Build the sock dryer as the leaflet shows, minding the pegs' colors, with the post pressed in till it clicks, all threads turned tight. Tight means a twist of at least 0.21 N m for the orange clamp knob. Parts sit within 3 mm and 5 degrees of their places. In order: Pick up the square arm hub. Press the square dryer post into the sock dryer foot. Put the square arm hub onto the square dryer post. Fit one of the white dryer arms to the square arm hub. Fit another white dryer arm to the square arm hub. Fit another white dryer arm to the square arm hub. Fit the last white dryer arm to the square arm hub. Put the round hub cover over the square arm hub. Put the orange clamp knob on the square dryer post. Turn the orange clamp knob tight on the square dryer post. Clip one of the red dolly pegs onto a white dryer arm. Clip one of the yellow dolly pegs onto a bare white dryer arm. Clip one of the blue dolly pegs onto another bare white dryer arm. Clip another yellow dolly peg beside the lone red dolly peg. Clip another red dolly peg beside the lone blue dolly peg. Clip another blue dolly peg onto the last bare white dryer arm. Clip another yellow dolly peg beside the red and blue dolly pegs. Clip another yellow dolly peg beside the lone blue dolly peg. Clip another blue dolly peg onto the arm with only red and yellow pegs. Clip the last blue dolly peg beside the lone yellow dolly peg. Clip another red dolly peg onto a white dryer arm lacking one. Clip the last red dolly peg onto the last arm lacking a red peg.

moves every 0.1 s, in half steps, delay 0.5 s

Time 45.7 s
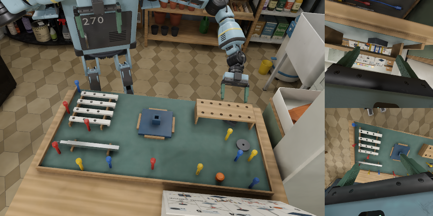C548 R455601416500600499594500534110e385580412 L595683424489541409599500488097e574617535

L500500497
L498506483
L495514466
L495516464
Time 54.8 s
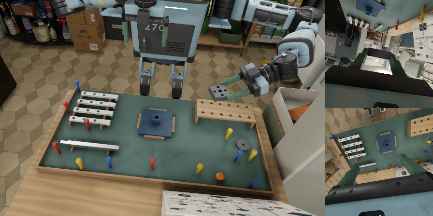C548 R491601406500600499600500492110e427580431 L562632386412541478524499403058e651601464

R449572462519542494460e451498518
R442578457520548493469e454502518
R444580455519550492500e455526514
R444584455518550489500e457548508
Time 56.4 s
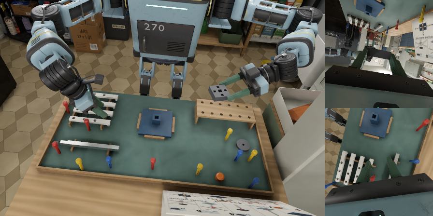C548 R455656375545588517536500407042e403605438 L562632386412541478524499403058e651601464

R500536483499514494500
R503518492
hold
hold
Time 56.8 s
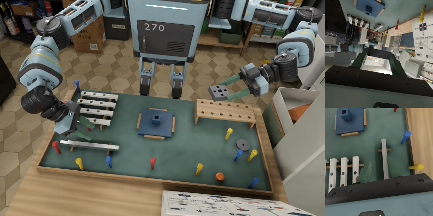C548 R444674364560580501502500400042e403617439 L562632386412541478524499403058e651601464

hold
R510514503
R520528503499500502500
R525534504
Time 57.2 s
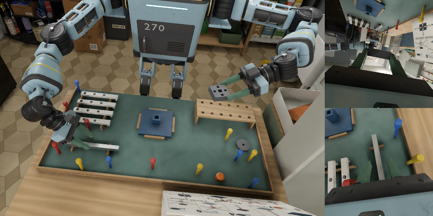C548 R444681360564577495493500400042e405623439 L562632386412541478524499403058e651601464

R523530500
R521528498
R518524499
R513516500
R506508499498500499466
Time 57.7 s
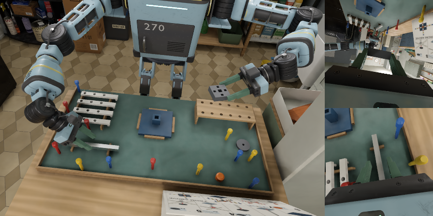C548 R446684361563577495493499400042e406625439 L562632386412541478524499403058e650601464

hold
R500500500500500500500
hold
hold
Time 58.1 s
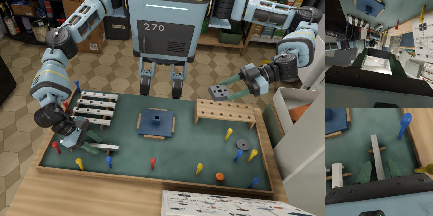C548 R450690361563578495493499400042e409628438 L562632386412541478524499403058e650601464

hold
R502496501
R506486505501496506500
R512476511500490513500
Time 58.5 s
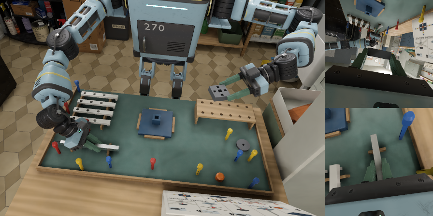C548 R451691361563577495493499400016e410628438 L562632386412541478524499403058e651601464

R523470522499478522500
R535472534499466532500
R544468541496458542500
R548466543492454547500
R549464542488454546500
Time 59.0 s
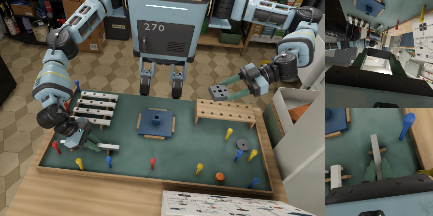C548 R452690361562578496494499400015e409627438 L562632386412541478524499403058e651601464

R550462540484454545500
R550460537480452543500e534436481
R551460536477452540500
R552460534471454538500
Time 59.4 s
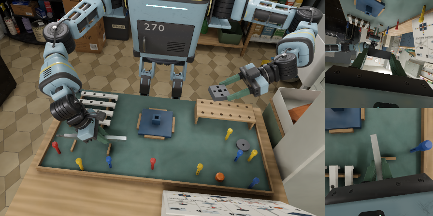C548 R459684367543590506517498402015e409619435 L562632386412541478524499403058e651601464

R553458532468454536500
R554456531466454532500
R557458530466454529500
R560462527461454526500
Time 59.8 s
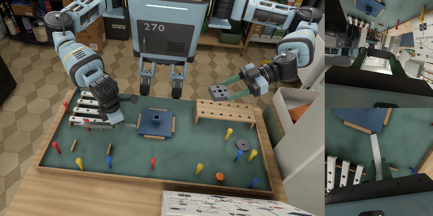C548 R469675376507600503551499414015e415606431 L562632386412541478524499403058e650601464

R562464527458452523500
R564468528457454518500
R564474528458454513500
R555490524463462510500
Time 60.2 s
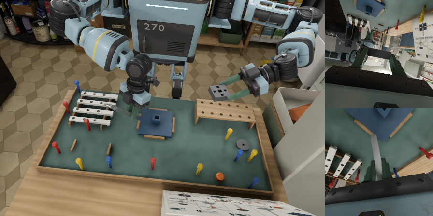C548 R481666383483596477578499438015e424594428 L562632386412541478524499403058e650601464

R544506518471470506500
R528524513482480501500
R512532507492492501500
R504524501497498500500
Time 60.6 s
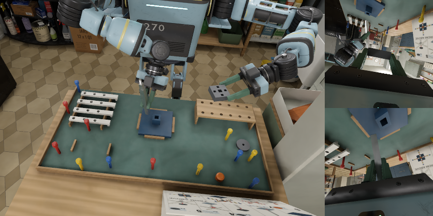C548 R495658389482580443595499469015e434585428 L562632386412541478524499403058e650601464

R501508498
hold
hold
hold
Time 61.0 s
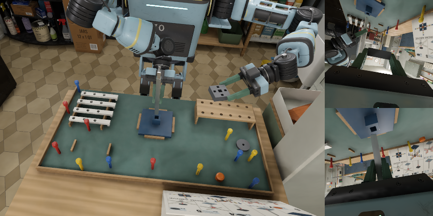C548 R505659393494564424600500492015e442585426 L562632386412541478524499403058e650601464

R498502499
R497506498
R498510499
R500510500
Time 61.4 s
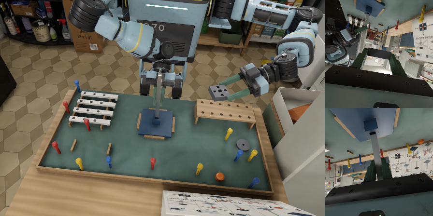C548 R505662393495563423600500493015e443587426 L562632386412541478524499403058e651601464

R500510500
R500510500
R500510500
R500510500499500502500
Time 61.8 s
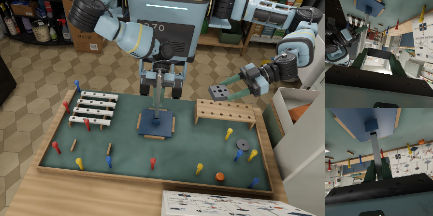C548 R505663393495563423600500493015e443588426 L562632386412541478524499403058e651601464

R500510500
R500510500
R500510500
R500510500
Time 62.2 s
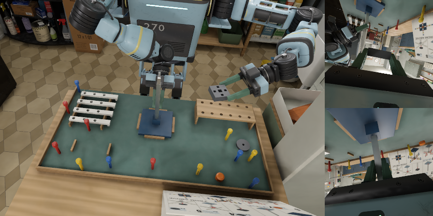C548 R505665393495563423600500493015e443589425 L562632386412541478524499403058e651601464

R500510500
R500510500
R499510502
R499510502
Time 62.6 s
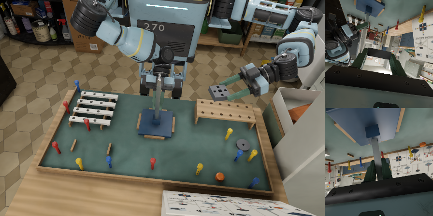C548 R505667393495563423600500493015e444591425 L562632386412541478524499403058e651601464

R500512500
R500510500
hold
hold
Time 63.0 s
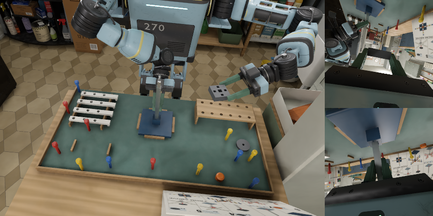C548 R505670393495563423600500493015e444592425 L562632386412541478524499403058e651601464

hold
R500508500
R500512500
R498516499
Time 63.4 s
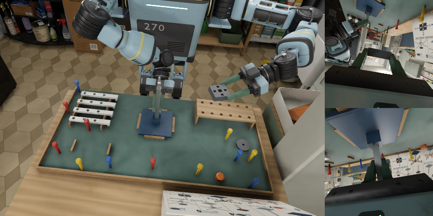C548 R505671393494563422600500493015e445594425 L562632387412541478524499403058e650601464

R498520499
hold
R499522502
hold
R499522502
hold
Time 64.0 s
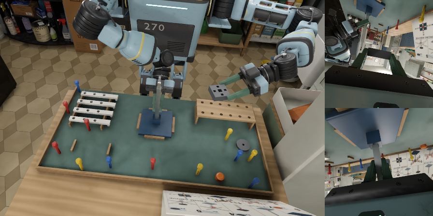C548 R505671393494562422600501493015e445594425 L562632387412541478524499403058e650601464

hold
hold
hold
R500500497500500500500
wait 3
R500500500
hold
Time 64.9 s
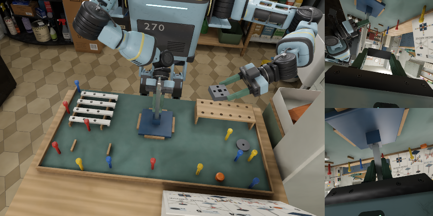C548 R505671393494562422600500493015e445594425 L562632387412541478524499403058e650601464

hold
hold
R500500500500500500515
hold
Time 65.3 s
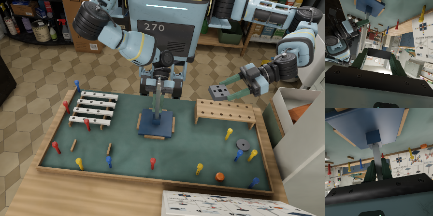C548 R505671393494562422600500493015e445594425 L562632387412541478524499403058e651601464

hold
hold
hold
hold
R501498518503500500500
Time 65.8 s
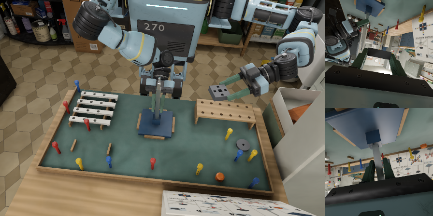C548 R505671393494562422600500493029e445594425 L562632386412541478524499403058e651601464

R500492537506500499500
R493478550506506499500
R484468551507514500510 L496500502
R468478539514526498500 L479494504500504500500
R452496521522538497500 L457488508500508500500
R435512506528548493500 L427480510500512500500
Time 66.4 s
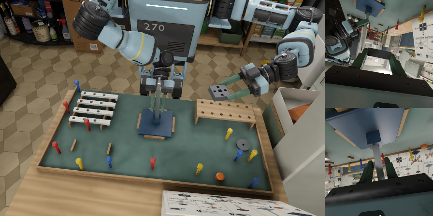C548 R505671394495562422600500493030e445594425 L562632386412541478524499403058e651601464

R427520497528554489500 L408472513500514500500
R425524496528556486500 L395470516500516500500
R428524499528556483500 L391470518500516500500e452470434
R431522498526556479500 L388472519500516500500
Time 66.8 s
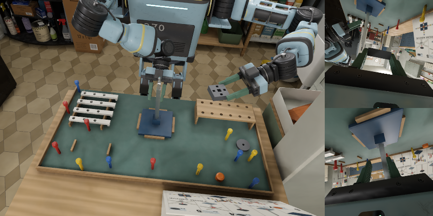C548 R502666404487568427598500483040e444591425 L561631387411541479523499403058e650601463

R434522498524558478500 L388472519500518500500
R435520496520558477500 L400480517500516500500
R436520495516556475500 L415492513500514500500
R439518494513556472500 L444504508500510500500
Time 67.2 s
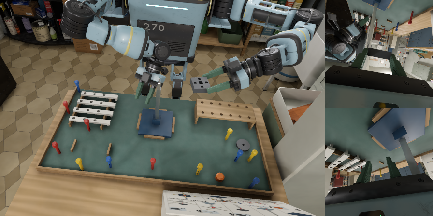C548 R486670405469582452584500446040e432595426 L542626390410541488512499401058e644598453

R439518494510556470500 L470514507
R443518492507554470500 L490512503
R449516492505550474500e438514546 L499504502
R462512494501538478500
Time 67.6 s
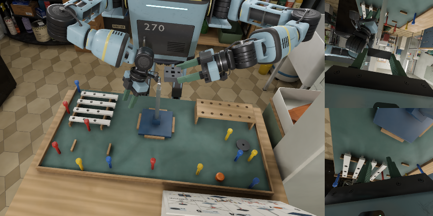C548 R472674404470594482554501416040e416601431 L518621394409542500500499400058e631592438

R475508494499526484500
R488504496500512493500
hold
R500500500
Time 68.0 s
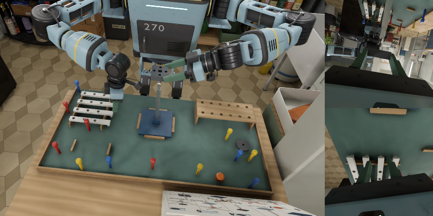C548 R458678403488599499515501401040e399607440 L510622395409542504495499400058e625592433

hold
hold
L500504500
L500506500500502500500
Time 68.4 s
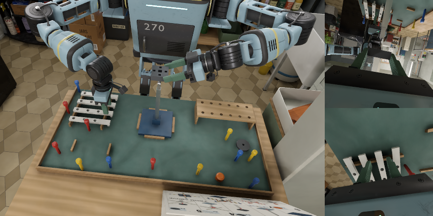C548 R452680402500600501494501400040e392608446 L510622395409542504495499400058e625592433

L500508500
L500510500
L500512500
L500512500
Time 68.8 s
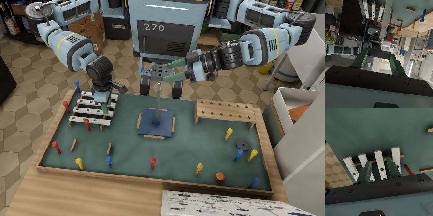C548 R452680402499600501494501400040e392608446 L510622395409542504495499400058e625592433

L500510500
L500510500
L500510500
L500512500e498498499
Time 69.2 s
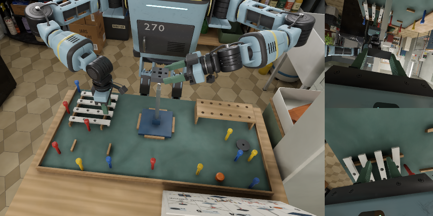C548 R452680402499600501494501400040e392608446 L510624395409542505494499400058e625594433

L500512500
L500510500
L500510500
L500510500
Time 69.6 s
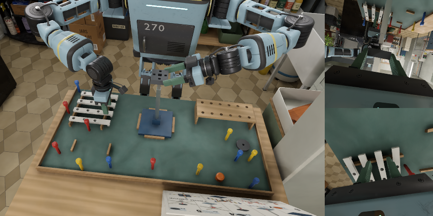C548 R452680402499600501494501400040e392608446 L510627395409542505494499400058e625595433

L500510500
L500512500
L500512500
L500510500
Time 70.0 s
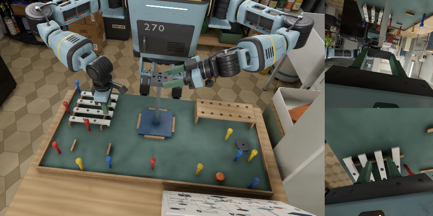C548 R452680402499600501494501400040e392608446 L510629395409542505494499400058e625595432

L500510500
L500510500
L500512500
L500512500
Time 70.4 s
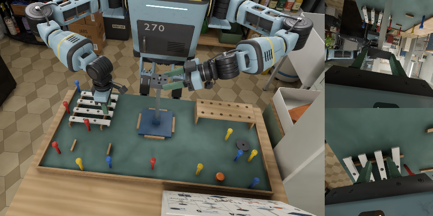C548 R452680402499600501494501400040e392608446 L510632395409542505494499400058e625597432

L502510501
L502508501
L500510500
L500512500
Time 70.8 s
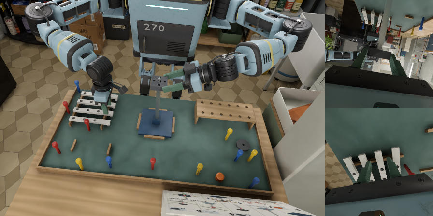C548 R452680402499600501494501400040e392608446 L510634395409542505494499400058e625598432

hold
L500502500500500500515
hold
hold
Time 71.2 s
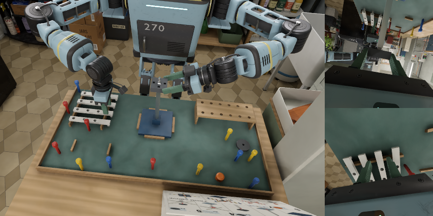C548 R452680402499600501494501400040e392608446 L510636395409542505494499400058e625599432

hold
hold
hold
R501514498497502500500
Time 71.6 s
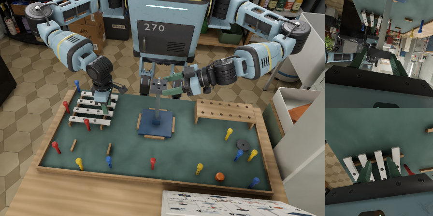C548 R452680402499600501494501400040e392608446 L510638395409542505494499400069e625600432

R503530500
R502534501497500500500
R500530500
R500520500
R500510500500500500469
R500504500
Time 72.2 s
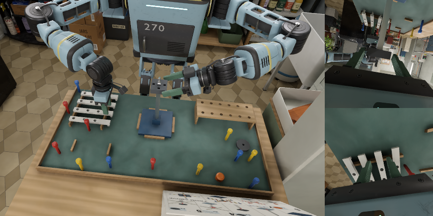C548 R452681402499600500493500400040e392609446 L510638395409542505494499400073e625600432

hold
hold
hold
hold
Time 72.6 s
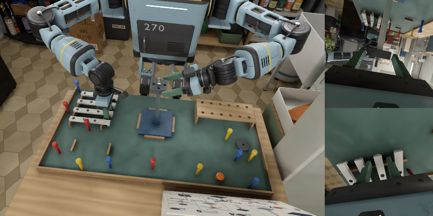C548 R452688402499600499493499400040e393612446 L510638395409542505494499400073e625600432

R500496500 L504498501
R507480500500506500500 L521490498
R517458500500514500500 L545480496
R534434501500528500500 L575476494501498496500
R552416501500542500500e524460478 L601480489500494490507
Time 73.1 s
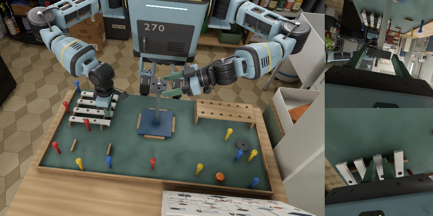C548 R452688402499600499493499400019e393612446 L510638395409542505494499400073e625600432

R560406503500550500500e533452472 L614498481500490480500
R563402503500552500500 L618524473500488470500
R563404503500554500500 L612550467503484460500e523470532
R564402501500554500500 L608568463503480452500e510466520
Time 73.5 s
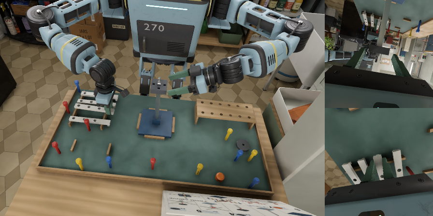C548 R455682402499600499486499401019e393611445 L516635395410542505495499400073e628600434

R564402501500554500500 L606578462504478448500e500470507
R564402501500554500500 L604582461507476448500e491472496
R565406504501556498500 L605588464511476446500e485480486
R566404502500556497500 L602582464512478447500e481496478
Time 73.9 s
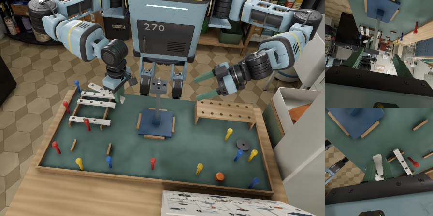C548 R468661402499600499450499413019e400601440 L541636390418557498503500400080e638596446

R570406503500560500500 L602580467514478448500e479512472
R573416503500562500500 L600584470516478449500e472520464
R569440502500556500500 L596586472516478452500e470530463
R557464500500548500500 L582576474514482461500
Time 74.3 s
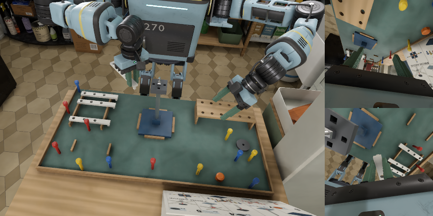C548 R482640403499600499420499440019e410590434 L565654382446584490520500402080e639589448

R540510500500536500500 L554568485510488473500
R526538499498522499500 L526548492505494484500
R510550500501510498500 L510526497503496492500
R502544501 L501508498
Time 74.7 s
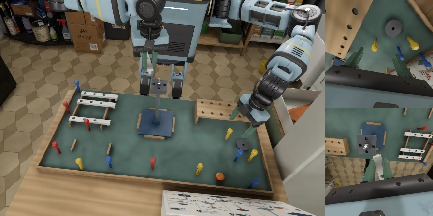C548 R497621403500600498402499481019e425578432 L587671375482598494536500407080e635591442

R500526500
R500508500
hold
hold
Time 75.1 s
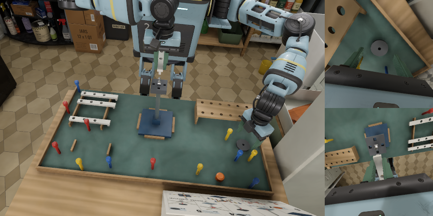C548 R505624403500600498400500504019e433575431 L598683372500600500544500410080e629596436

hold
R500504500
R500506500
R500508500
R500510500
R500510500
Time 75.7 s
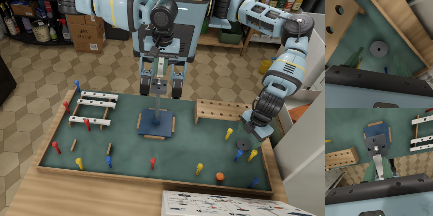C548 R505629403500600499400500505019e433578430 L598684372501600500544500410080e628597435

R500510500
R500510500
R500510500
R500508500
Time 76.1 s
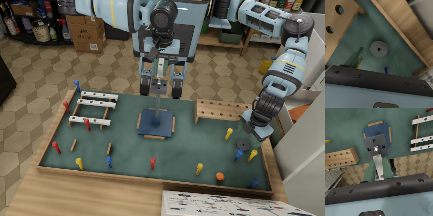C548 R505630403500600499400500505019e433579429 L598684372501600500544500410080e628597435

R500510500
R500510500
R500508500
R500504500
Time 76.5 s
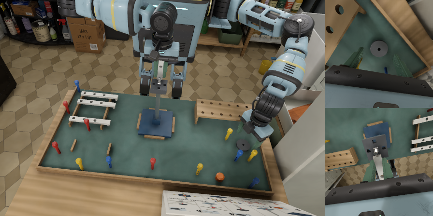C548 R505632403500600499400500505019e433580429 L598684372501600500544500410080e628597435

R500502500499500502515
hold
R502500501500500500500
R500500500
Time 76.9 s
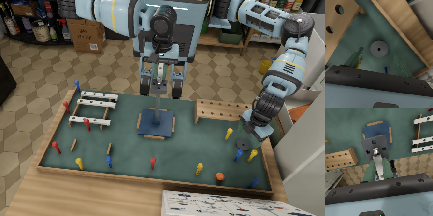C548 R505634403500600499400500505019e433581429 L598684372501600500544500410080e628597435

hold
hold
hold
R500474500
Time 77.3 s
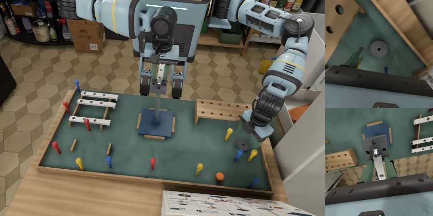C548 R505635403499600498400499505034e433581429 L598684372501600500544500410080e628597435

R499448502
R493428500500494500500
R481428496500484500506
R463456490500470500500
R445498486500456500500
